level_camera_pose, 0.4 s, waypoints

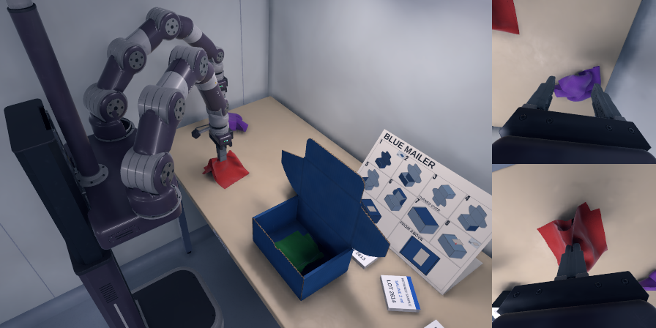R -114 870 1045, 0 100 0, -49 0 87, 2. L -142 806 1321, -1 100 -1, -52 0 85, 70. Base. Camera 951, -2 66 75, 100 3 0
R471718511500600500451500587002 L465701580499600499448500585070 B500500500

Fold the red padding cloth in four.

R473706509500600499452501588000
